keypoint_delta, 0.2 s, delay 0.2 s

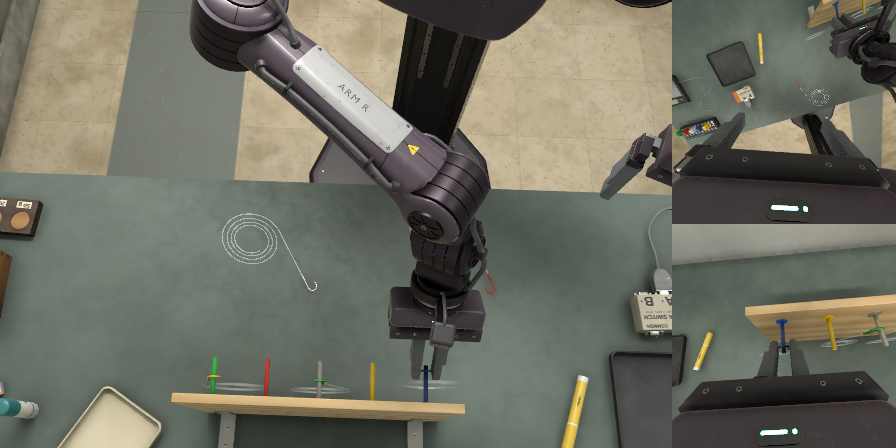R 118 819 98, -3 81 -58, -100 -1 4, 16. L 330 560 220, 0 100 0, -90 0 43, 110. Camera 1028, 0 94 34, 100 0 0

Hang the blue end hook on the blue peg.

R500510480485499500515500499 L500500500501501499501500499
